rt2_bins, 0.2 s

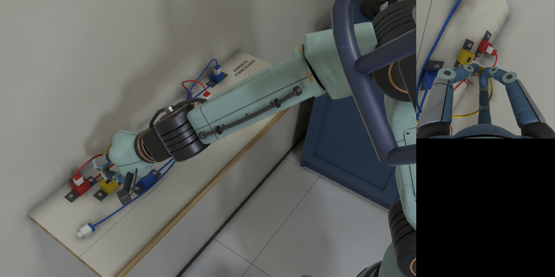R 555 187 79, 73 11 -67, 68 -3 74, 7, tips 0 -22 146, 3 0 145, -9 1 143. Base. Camera 65 558 728, 39 -60 -70, -84 -55 0

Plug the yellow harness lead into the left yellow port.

0 128 128 128 128 128 128 248 128 128 128 128 128 128 128 128 128 128 128 128
